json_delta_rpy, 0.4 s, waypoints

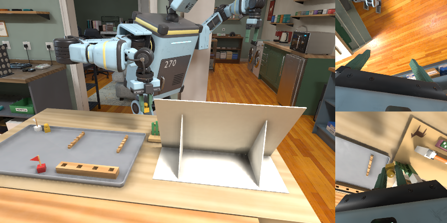R 295 -412 998, 0 0 -100, 34 94 0, 22. L 346 430 1230, 0 0 -100, 0 100 0, 110. Base. Camera 918 -953 1339, -62 68 -40, 73 68 1

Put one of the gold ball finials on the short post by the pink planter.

{"right": {"position": {"x": 23.2, "y": 59.3, "z": 47.8}, "rotation": {"roll": 0.1, "pitch": 0.1, "yaw": 29.7}, "grip": 0.00}, "left": {"position": {"x": 0.2, "y": 0.0, "z": 0.0}}}
